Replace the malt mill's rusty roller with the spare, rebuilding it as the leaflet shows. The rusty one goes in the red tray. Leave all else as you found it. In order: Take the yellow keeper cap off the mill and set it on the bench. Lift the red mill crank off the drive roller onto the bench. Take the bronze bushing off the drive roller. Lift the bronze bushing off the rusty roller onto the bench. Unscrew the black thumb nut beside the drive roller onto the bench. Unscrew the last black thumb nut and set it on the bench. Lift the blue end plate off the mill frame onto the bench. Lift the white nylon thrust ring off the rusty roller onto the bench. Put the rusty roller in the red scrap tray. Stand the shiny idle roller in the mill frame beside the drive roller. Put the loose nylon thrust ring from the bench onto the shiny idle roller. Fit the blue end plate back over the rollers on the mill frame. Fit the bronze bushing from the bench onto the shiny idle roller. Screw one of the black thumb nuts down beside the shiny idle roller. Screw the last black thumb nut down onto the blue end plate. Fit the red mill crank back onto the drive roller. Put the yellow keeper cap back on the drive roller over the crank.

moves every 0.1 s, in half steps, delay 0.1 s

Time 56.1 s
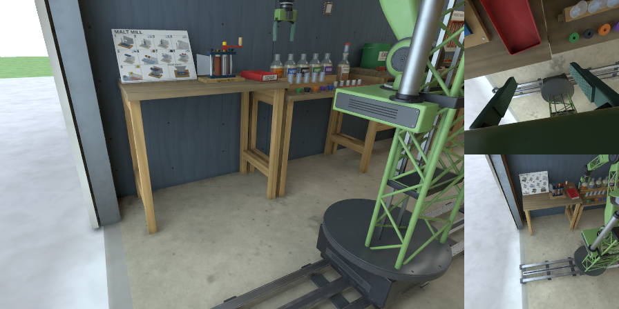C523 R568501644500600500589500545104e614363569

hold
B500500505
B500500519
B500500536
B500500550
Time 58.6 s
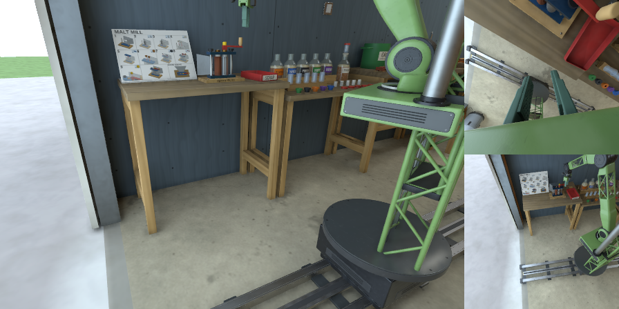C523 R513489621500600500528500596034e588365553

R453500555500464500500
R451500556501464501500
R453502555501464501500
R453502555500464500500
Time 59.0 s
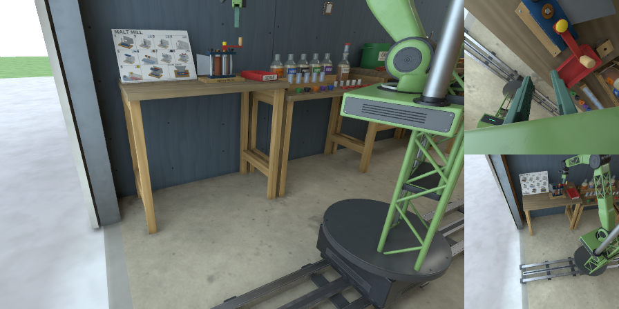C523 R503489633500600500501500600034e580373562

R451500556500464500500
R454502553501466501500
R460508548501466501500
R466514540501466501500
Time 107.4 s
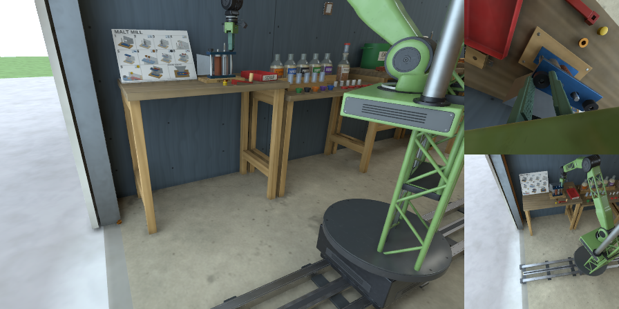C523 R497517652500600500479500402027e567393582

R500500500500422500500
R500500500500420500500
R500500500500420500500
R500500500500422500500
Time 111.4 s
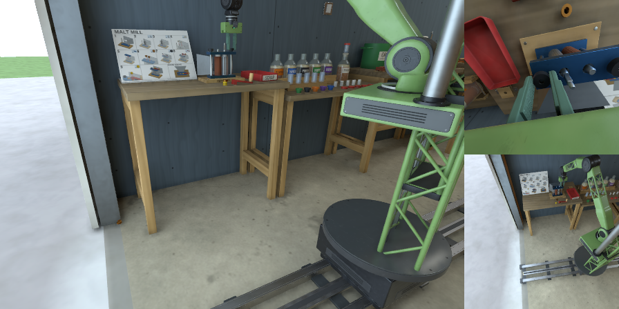C523 R497517652500600500413500450033e566393582

hold
hold
R500500500500520500500
R500500500500554500500
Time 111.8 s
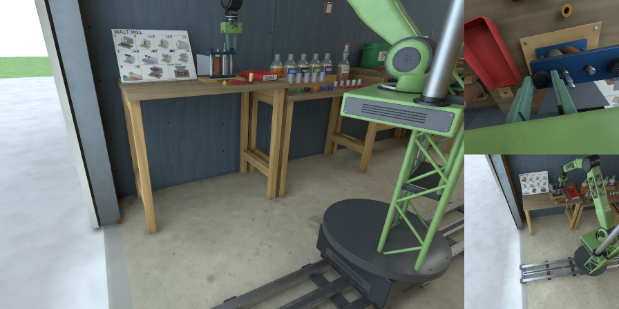C523 R497517652500600500412500452033e566393582

R500500500500574500500
R500500500500578500500
R500500500500578500500
R500500500500578500500
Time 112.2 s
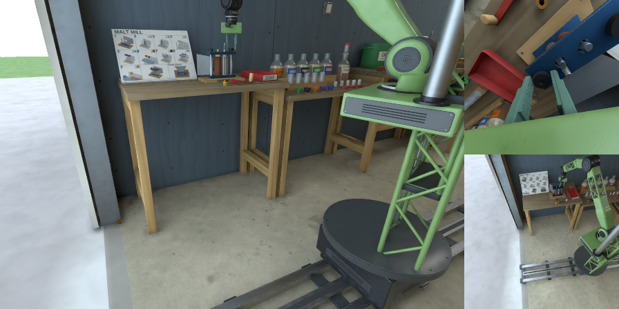C523 R497517652500600500400500505033e566393582

R500500500500580500500
R500500500500580500500
R500500500500578500500
R500500500500578500500
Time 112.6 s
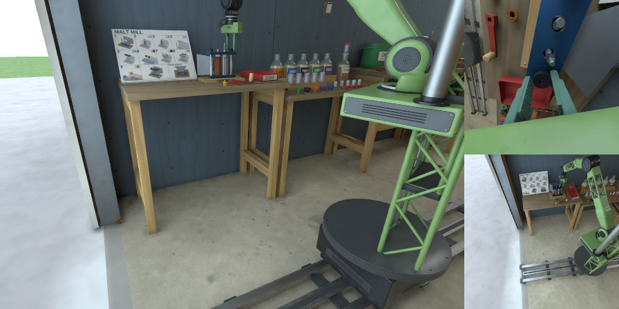C523 R497517652500600500421500561033e566393582

R500500500500578500500
R500500500500578500500
R500500500500580500500
R500500500500580500500
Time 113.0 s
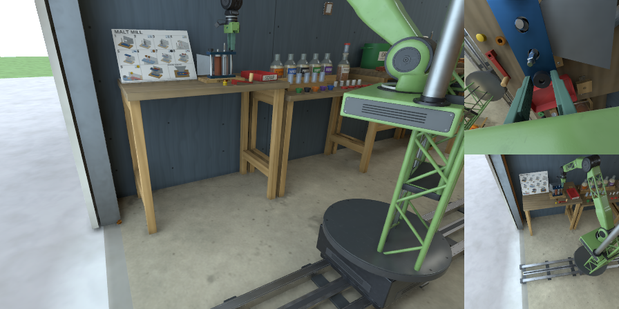C523 R497517652500600500470500595033e566393582

R500500500500578500500
R500500500500578500500
R500500500500578500500
R500500500499578501500
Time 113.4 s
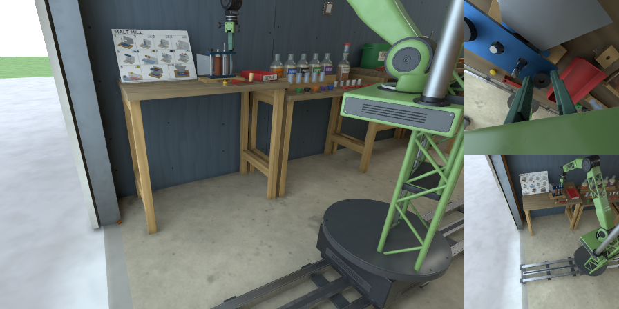C523 R497517652500600500530500595033e566393582

R500500500499580501500
R500500500500580500500
R500500500500578500500
R500500500500578500500
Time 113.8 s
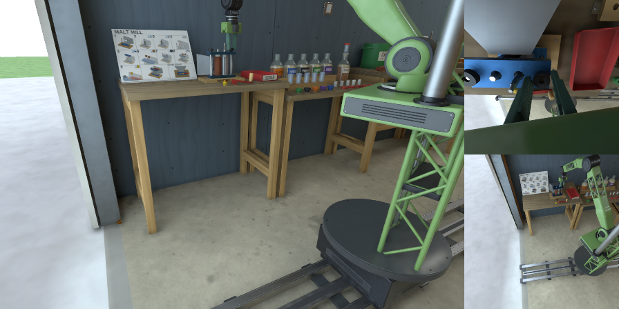C523 R497517652500600500579500561033e566393582

R500500500500578500500
R500500500500578500500
R500500500500580500500
R500500500500580500500
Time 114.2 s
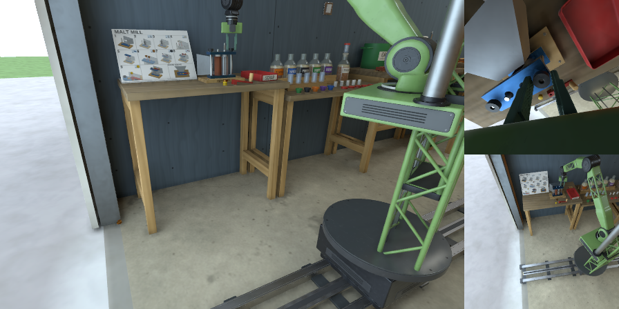C523 R497517652500600500600500505033e567393582

R500500500500578500500
R500500500500578500500
R500500500500578500500
R500500500500578500500
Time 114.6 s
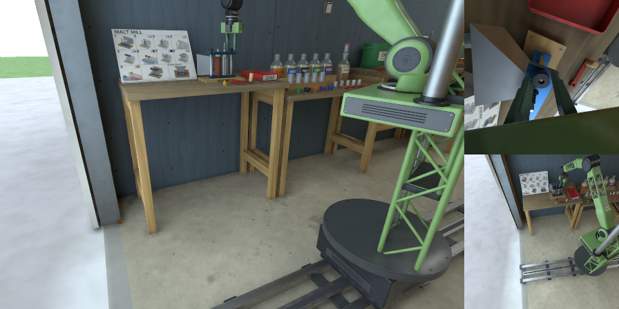C523 R497517652500600500585500447033e566393582

R500500500500580500500
R500500500500580500500
R500500500500578500500
R500500500500578500500
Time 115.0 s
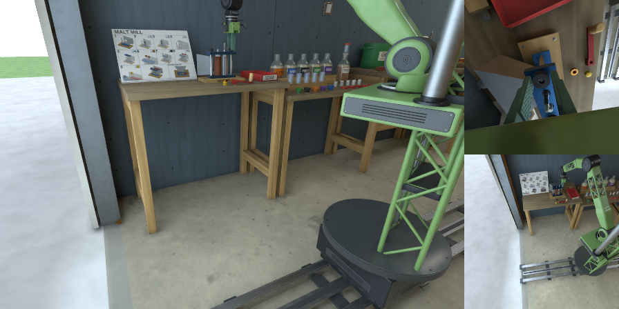C523 R497517652500600500539500408033e566393582

R500500500500578500500
R500500500500580500500
R500500500500580500500
R500500500500576500500
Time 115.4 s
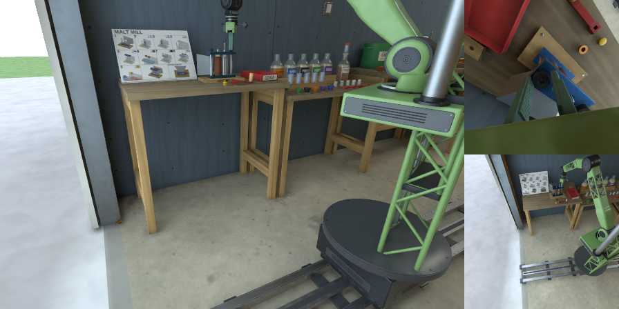C523 R497517652500600500478500402033e566393582

R500500500500550500500
R500500500500520500500
hold
hold
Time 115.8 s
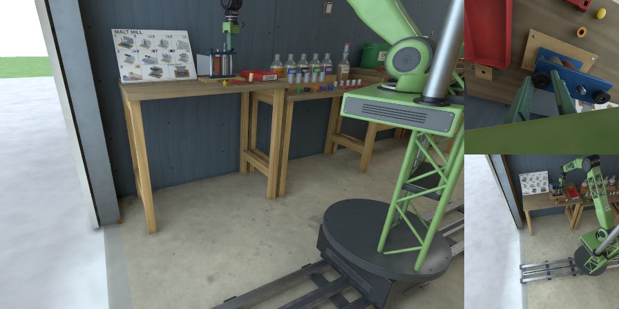C523 R497517652500600500450500414033e566393582

R500500500500498500467
hold
hold
hold
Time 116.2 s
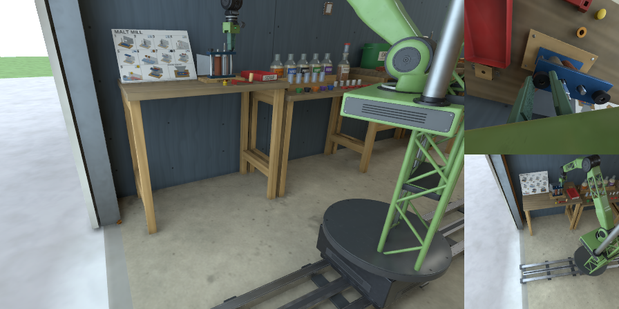C523 R497517652500600500450500413028e566393582

hold
hold
R500498500500488500500
R500498500500456500500
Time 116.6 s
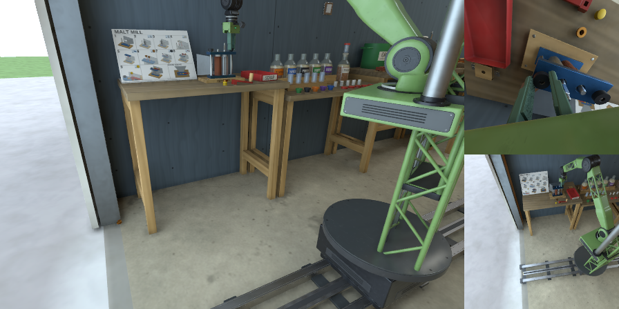C523 R497517652500600500452500413027e566393582

R500498500500432500500
R500498500500422500500
R500498500500420500500
R500498500500422500500
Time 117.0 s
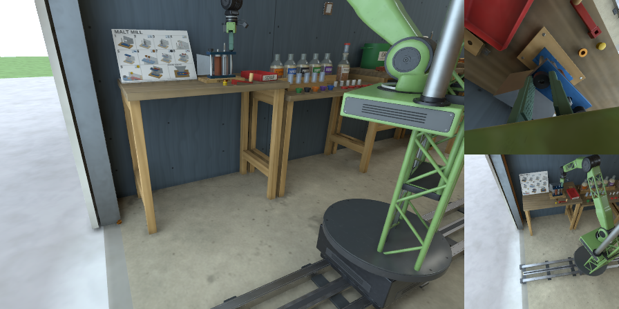C523 R497517652500600500501500400027e566393582

R499498499500422500500
R499498499500420500500
R500498500500420500500
R500498500500422500500
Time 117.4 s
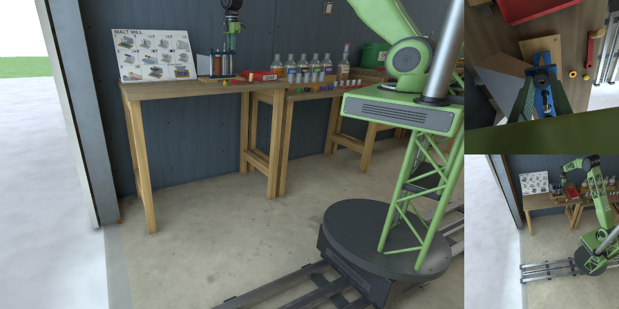C523 R497517652500600500558500419027e566393582

R499498499500422500500
R499498499500420500500
R499498499500420500500
R500498500500422500500
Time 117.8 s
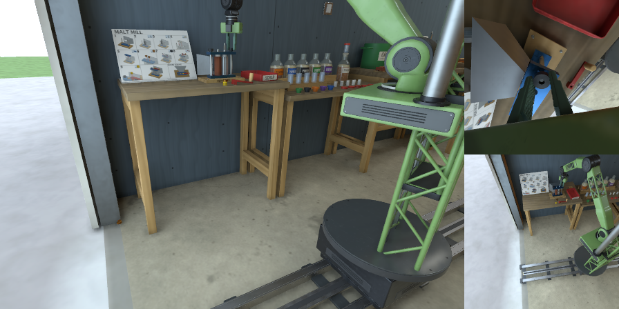C523 R497517652500600500594500467027e566393582

R501498499500422500500
R500498497500422500500
R500498497500420500500
R501498499500420500500
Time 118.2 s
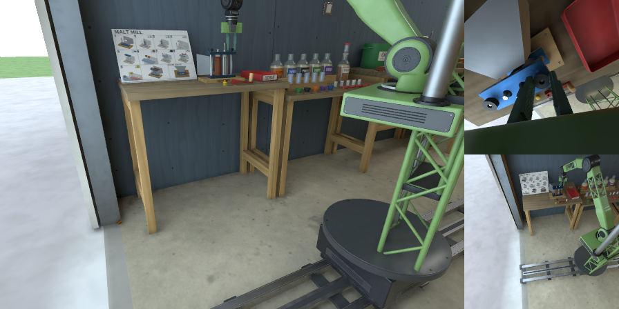C523 R497517652500600500597500526027e566393582

R501498499500422500500
R501498499500422500500
R501498499500420500500
R501498499500420500500
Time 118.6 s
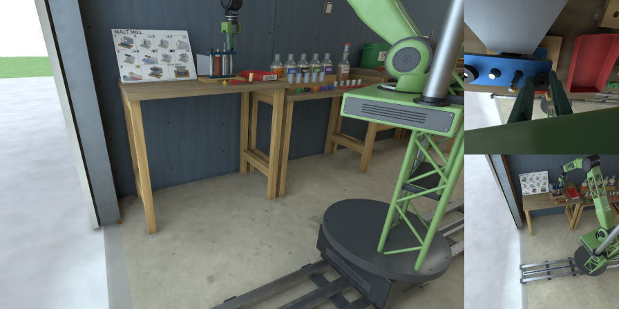C523 R497517652500600500564500577027e566393582

R501498499500422500500
R501498499500422500500
R501498499500420500500
R501498499500420500500
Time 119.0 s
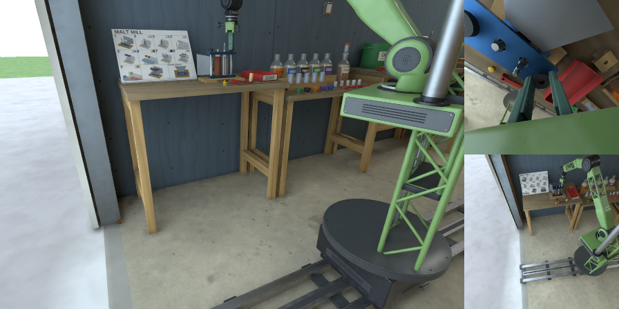C523 R497517652500600500508500600027e566393582

R501498499500422500500
R501498499500422500500
R503498500500420500500
R501498501500420500500
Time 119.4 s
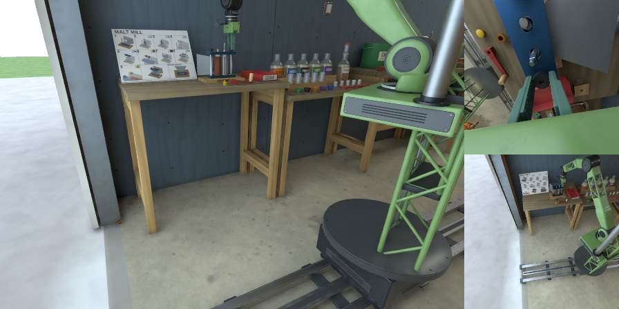C523 R497517652500600500450500586027e566393582

R500498500500422500500
R500498500500422500500
R501498501500422500500
R501498501501420501500
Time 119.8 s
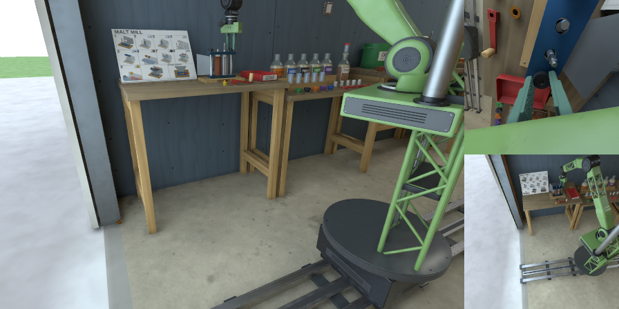C523 R497517652500600500409501542027e566393582

R500498500501420501500
R500498500500422500500
R500498500500422500500
R501498501501420501500
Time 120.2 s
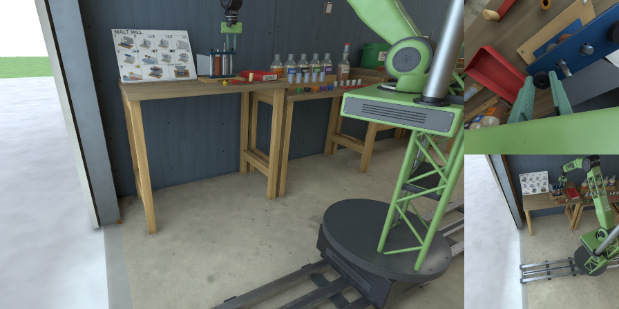C523 R497517652500600500401500483027e566393582

R500498500500438500500
R500498500500472500500
hold
hold
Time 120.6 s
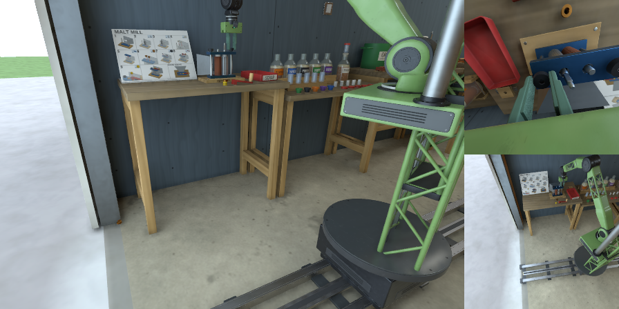C523 R497517652500600500414500449027e566393582

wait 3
R500496500
hold
hold
R500496500500500500510
R500496500500500500506
hold
hold
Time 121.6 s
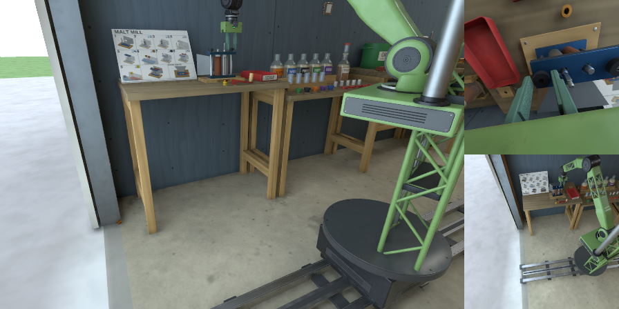C523 R497516652500600500414500449033e567392582

R500502500500518500500
R500502500500550500500
R500500500500572500500
R500500500500580500500
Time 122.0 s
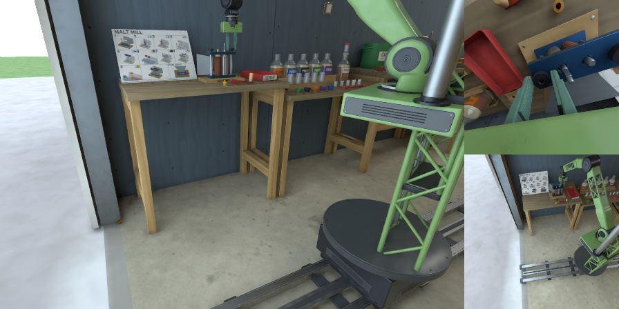C523 R497516652500600500404500473033e566392582

R500500500500580500500
R500500500500578500500
R500500500500578500500
R500500500500578500500
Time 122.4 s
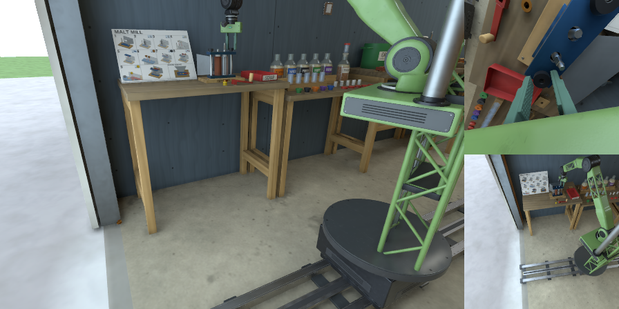C523 R497516652500600500406500533033e566392582

R500500500500580500500
R500500500500580500500
R500500500500578500500
R500500500500578500500
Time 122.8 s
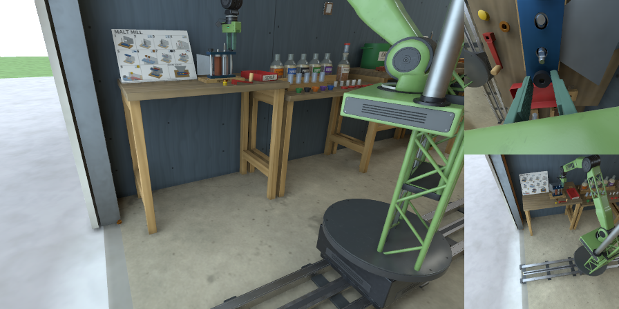C523 R497516652500600500442500581033e566392582

R500500500500578500500
R500500500500578500500
R500500500500580500500
R500500500500580500500
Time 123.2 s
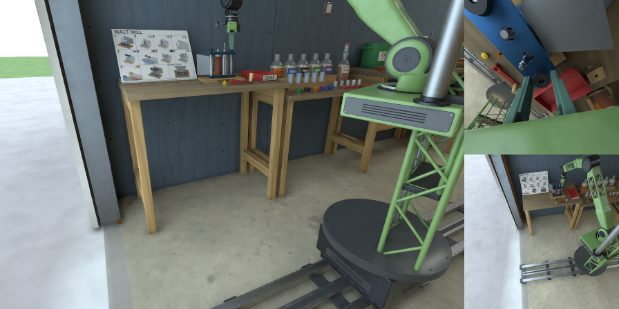C523 R497516652500600500498500600033e566392582

R500500500500578500500
R500500500499578501500
R500500500499580501500
R500500500500580500500
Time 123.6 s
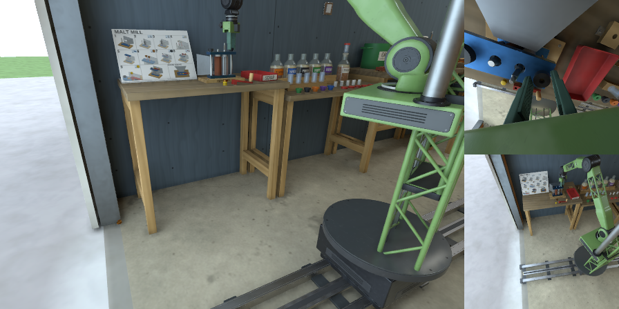C523 R497516652500600500556501583033e567392582

R500500500500578500500
R500498500500578500500
R500500500500578500500
R500500500500578500500
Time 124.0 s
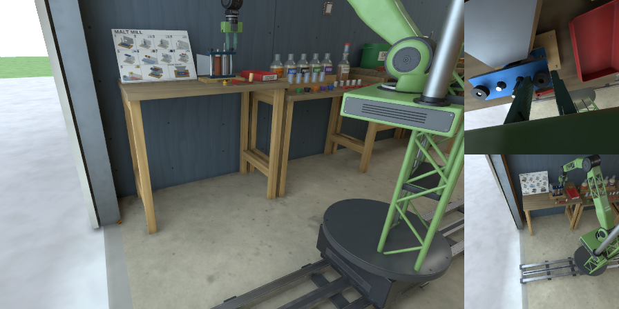C523 R497516652500600500593500536033e567392582

R500500500500580500500
R500500500500580500500
R500500500500578500500
R500500500500578500500
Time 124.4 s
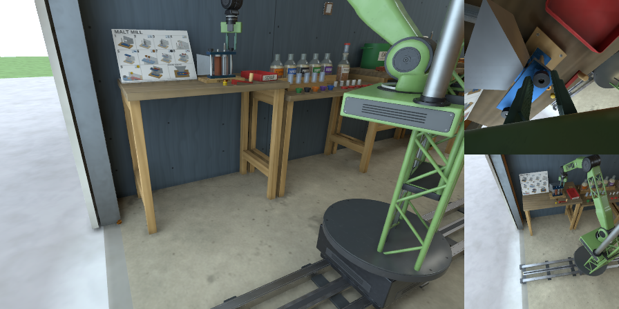C523 R497516652500600500597500476033e567392582

R500500500500580500500
R500500500500580500500
R500500500500578500500
R500500500499578501500
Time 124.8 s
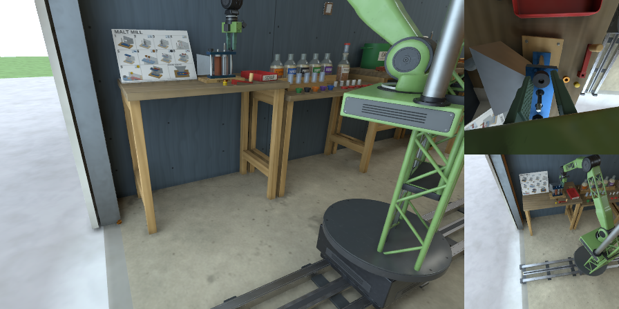C523 R497516652500600500565500424033e567392582

R500500500499578501500
R500500500500578500500
R500500500500580500500
R500500500500580500500
